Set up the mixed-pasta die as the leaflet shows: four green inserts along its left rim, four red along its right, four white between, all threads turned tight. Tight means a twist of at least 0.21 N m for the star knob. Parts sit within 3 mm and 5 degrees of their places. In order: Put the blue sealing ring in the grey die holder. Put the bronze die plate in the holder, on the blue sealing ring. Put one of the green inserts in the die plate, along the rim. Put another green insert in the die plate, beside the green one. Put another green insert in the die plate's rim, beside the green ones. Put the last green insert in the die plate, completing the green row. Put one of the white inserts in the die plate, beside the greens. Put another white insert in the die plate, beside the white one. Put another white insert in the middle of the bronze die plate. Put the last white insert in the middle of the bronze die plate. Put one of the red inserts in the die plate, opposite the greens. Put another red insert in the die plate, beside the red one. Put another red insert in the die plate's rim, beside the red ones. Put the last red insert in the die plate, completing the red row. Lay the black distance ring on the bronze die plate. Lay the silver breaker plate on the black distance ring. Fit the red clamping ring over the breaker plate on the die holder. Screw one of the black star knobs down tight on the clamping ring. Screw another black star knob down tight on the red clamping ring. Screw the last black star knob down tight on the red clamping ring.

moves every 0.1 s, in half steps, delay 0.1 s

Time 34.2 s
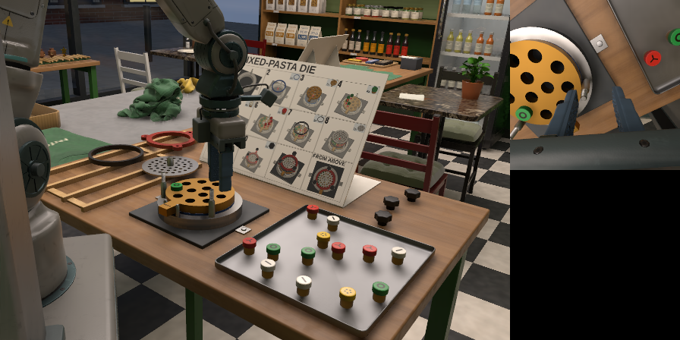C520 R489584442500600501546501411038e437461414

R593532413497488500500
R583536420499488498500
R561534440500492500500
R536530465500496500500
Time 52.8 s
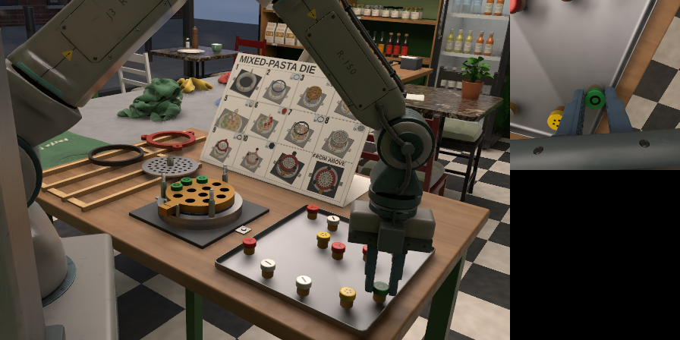C520 R547602400500600500598500479022e485483406

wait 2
R492476506
R479454515
R449450538
R421460558497500502500
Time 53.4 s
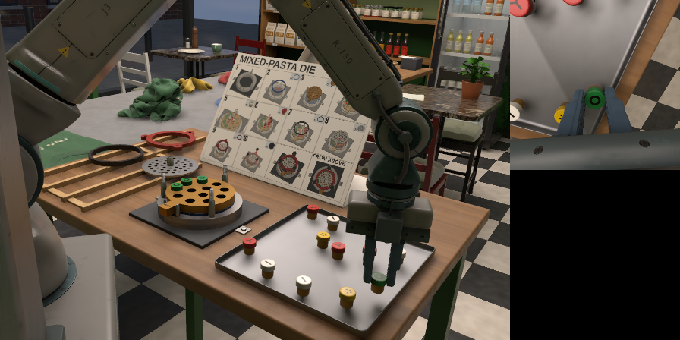C520 R544596402500600500598500479022e478477407

R404466572494500502500
R397470577494500502500
R396470578
R396470578497500502500
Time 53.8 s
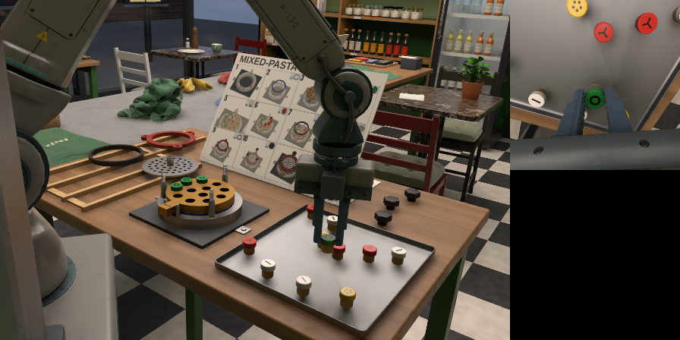C520 R523589418500600496598499479022e459468412

R396470578495500503500
R396470578495500503500
R396472578497500502500
R393474577497500502500
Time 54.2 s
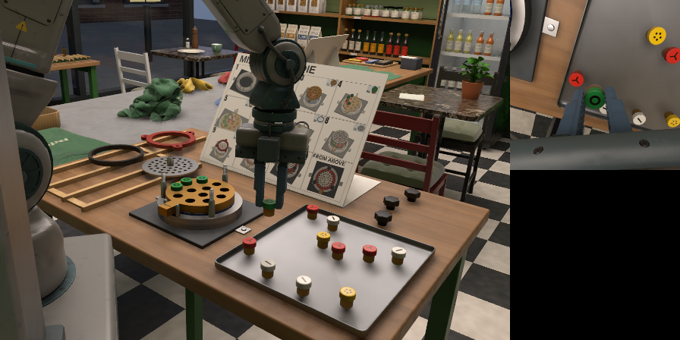C520 R500582434499600493598500479022e443462411

R393482577494500502500
R394490579
R399496578497500502500
R403502570497500502500
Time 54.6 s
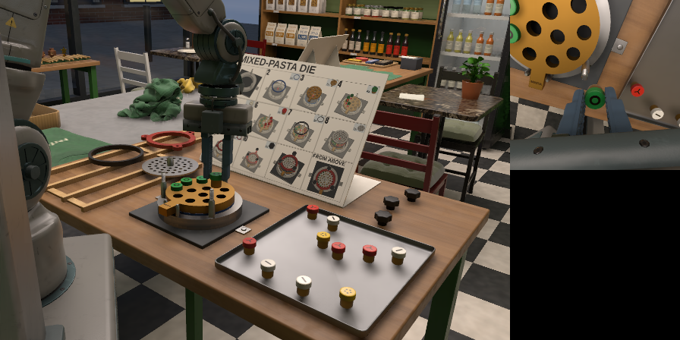C520 R477579451499599490598499479022e433460412

R429520552497502502500
R457536533
R483548514
R497546502
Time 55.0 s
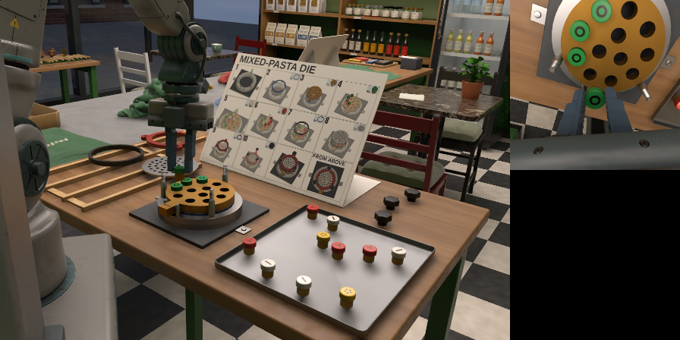C520 R464584461497599488598500478022e431463420

R502528499
R500510500
hold
hold
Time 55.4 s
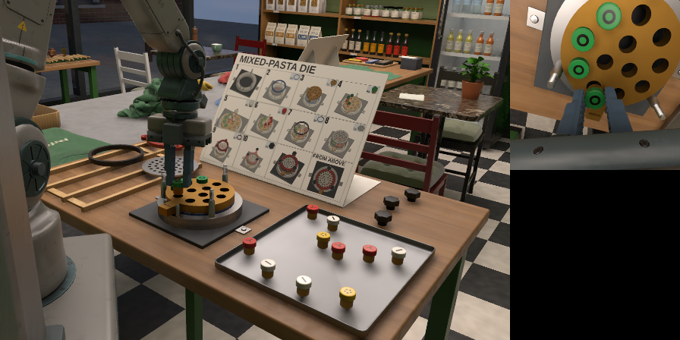C520 R464589461497599488598500478022e432465423

R501504502500498500500
R501508502
R500508503
R500508503503500500500
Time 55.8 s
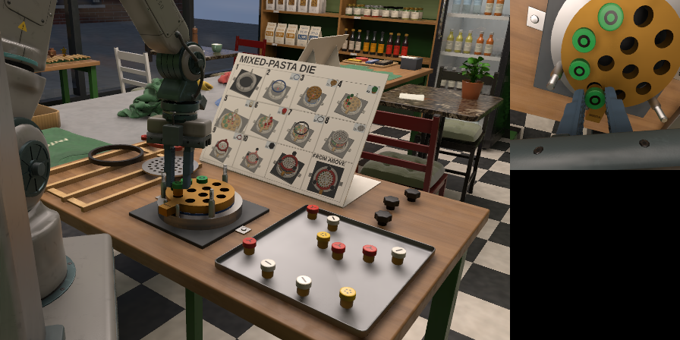C520 R464591461497599488598500479022e432465424

R500510500509500499500
R502512499513500498500
R500514497515500497500
R500514497512500496500
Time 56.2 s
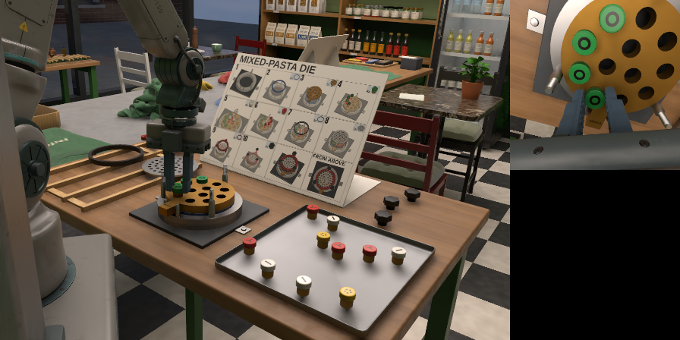C520 R464593461498600495598501479022e433464422

R500510500508500497500
hold
hold
R500502500500500500510
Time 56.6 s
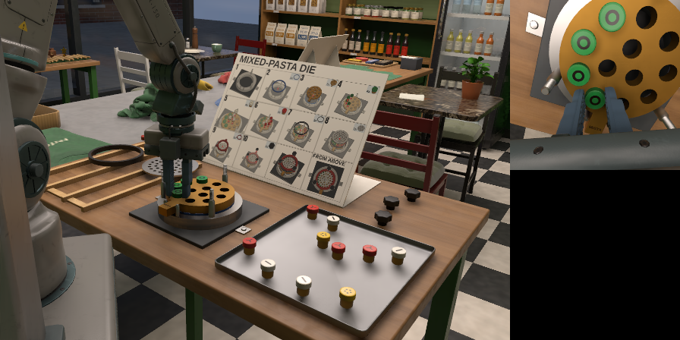C520 R464594461500600500598500479022e433464421

R500502500500500500505
hold
hold
hold
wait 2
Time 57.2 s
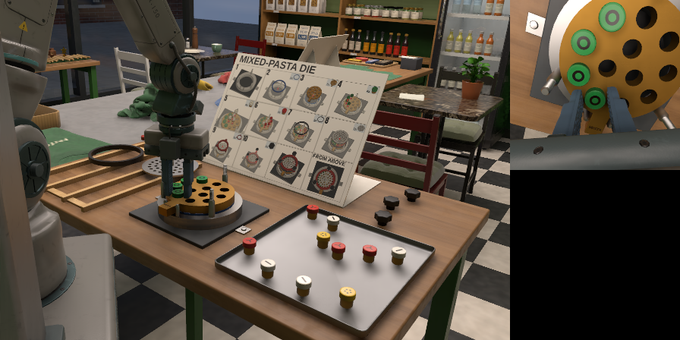C520 R464594461500600500598500479027e433464421

hold
R500478500
R502456499
R508442490500506500500
R517442479500514500511
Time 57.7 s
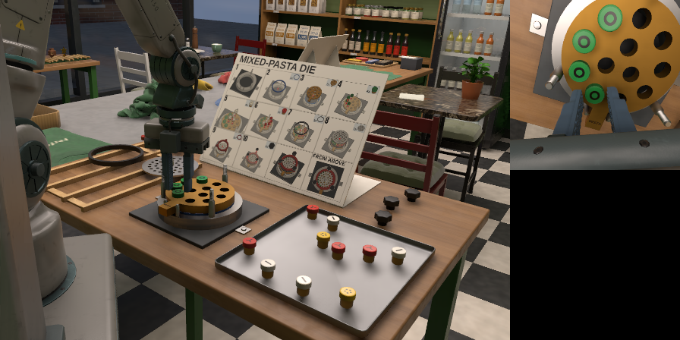C520 R464588460500600500598500478027e431461415

R536464458500532500500
R556490437500548500500
R571504421500560500500
R577508412500566500500
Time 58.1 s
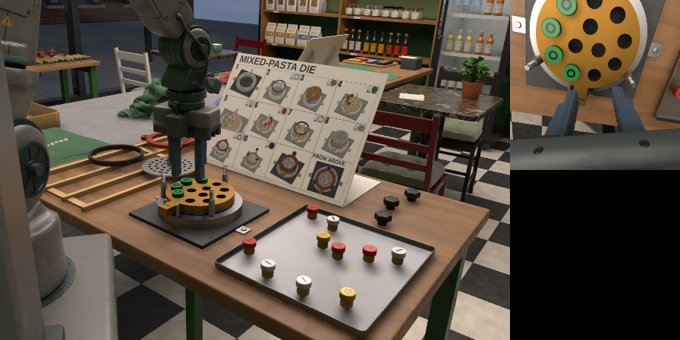C520 R473582450500600500588500452038e433459407

R578512406500568500500
R578518406500568500500
R579522411499568498500
R577524412497566500500
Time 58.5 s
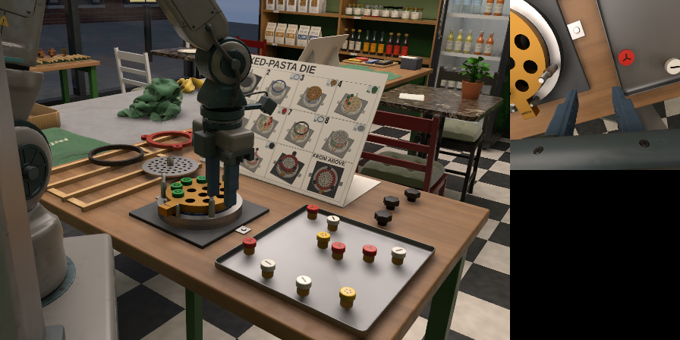C520 R490585430500600501553501415038e440460408

R570524419499560498500
R560524429499552498500e546522524
R541522450500536500500e539520521
R524522471500520500500
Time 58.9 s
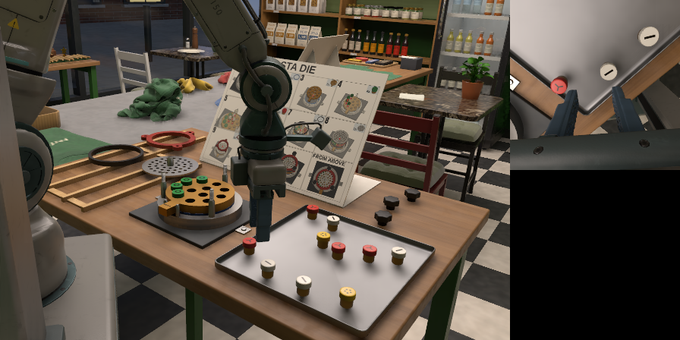C520 R504591414500600500513500401038e450464412

R511514488499510498500
hold
hold
hold
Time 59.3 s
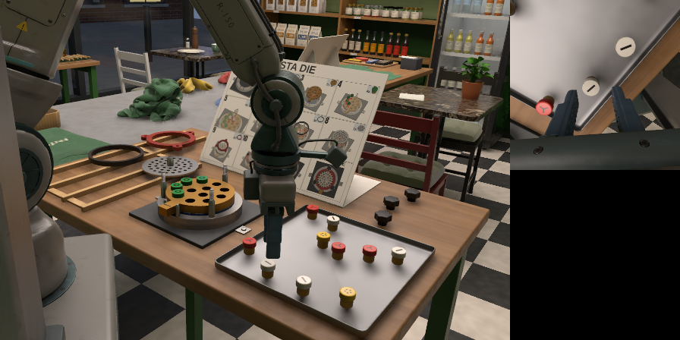C520 R506593411500600500506500400038e452466414

R498520504500498500500
R497538510
R497544507500498500500
R500538503
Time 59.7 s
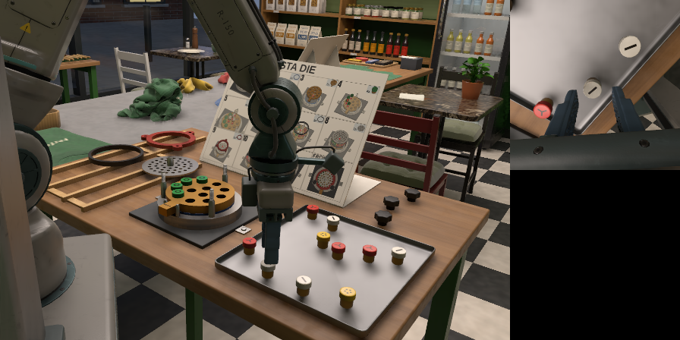C520 R506598413500600500507500400038e457468416

R500522500
hold
R500500500
R500500500500500500462
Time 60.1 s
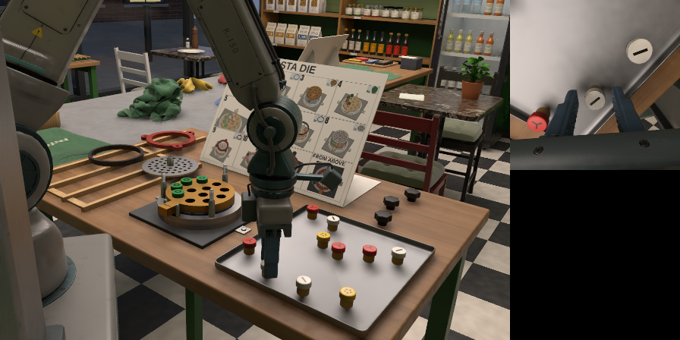C520 R506602413500600500508500400038e459470417

R500500500
hold
hold
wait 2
R496476508
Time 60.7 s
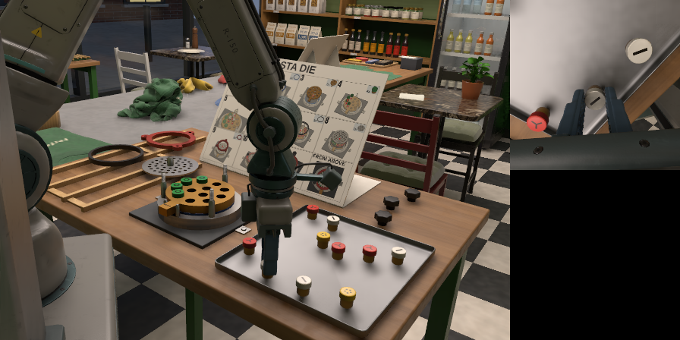C520 R506602413500600500507500400022e459470417

R492454523501498502500
R481442553500496503500
R470442582499492506500
R461444601499490506500
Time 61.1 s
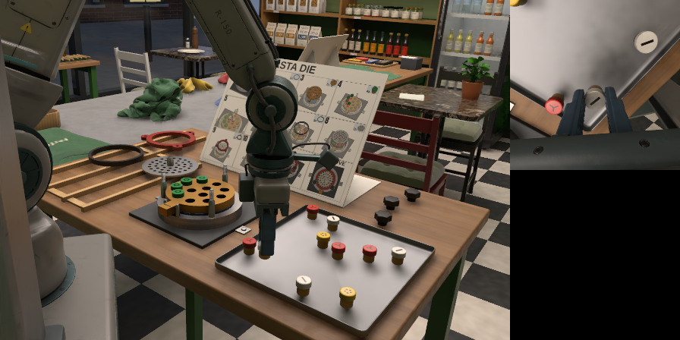C520 R503593421499600500510500400022e447465417

R460446606499492506500
R457452610500492507500
R458460615500490507500
R455474617500490507500
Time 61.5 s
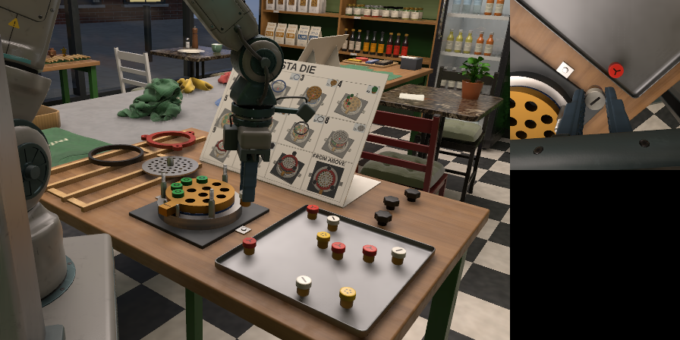C520 R494582444494600499517500401022e438464419

R453488618500490507500
R457498613500490507500
R462504602499490506500
R470522572501494504500
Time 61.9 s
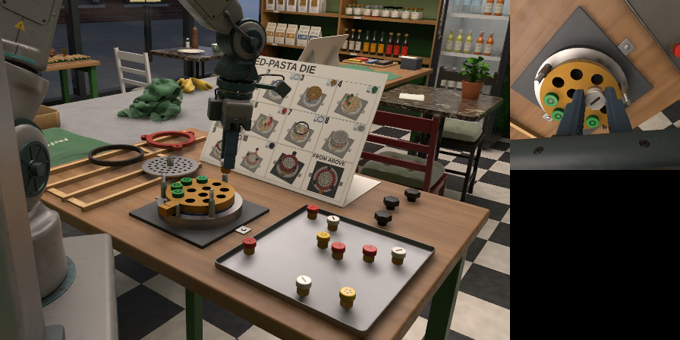C520 R485579468490599497524499403022e434469430

R483538541501496502500
R494546516
R499544506
R502528499
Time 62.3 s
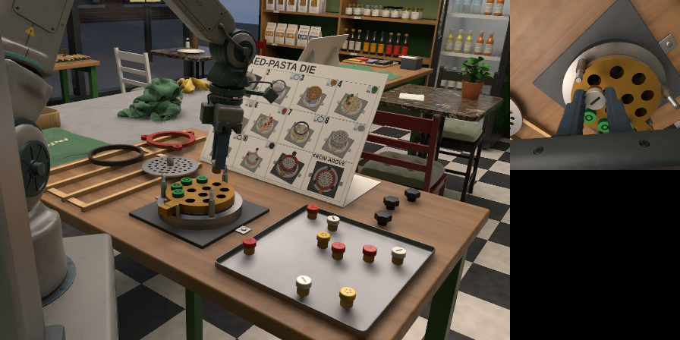C520 R481587477489599497527500404022e436474437

hold
hold
hold
R500506500498500501500
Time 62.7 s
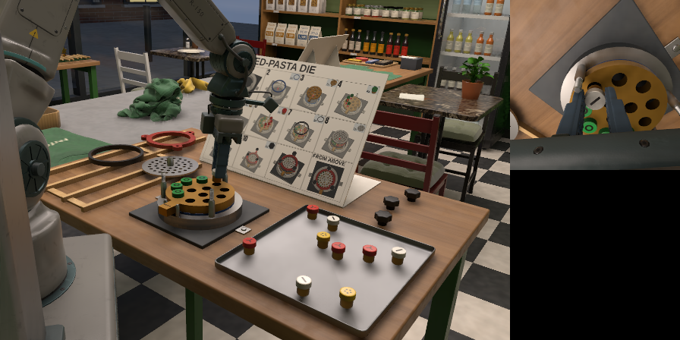C520 R481589477489599497527500404022e436474437

R497510500
R500510500
R502508499500500497500
R502510499503500493500
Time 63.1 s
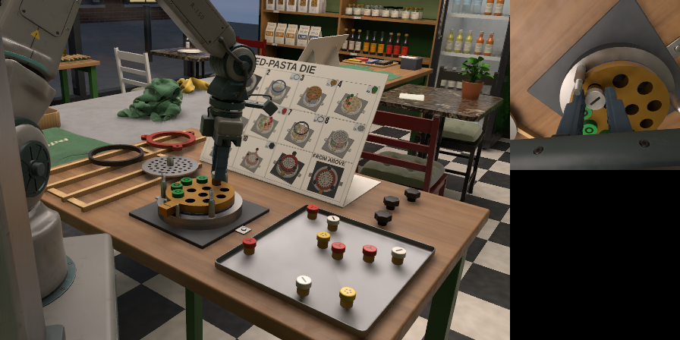C520 R481591477489599496527499404022e436475438

R498512501504500488500
R497514500504500485500
R497514500502500486500
R499510498501500492500
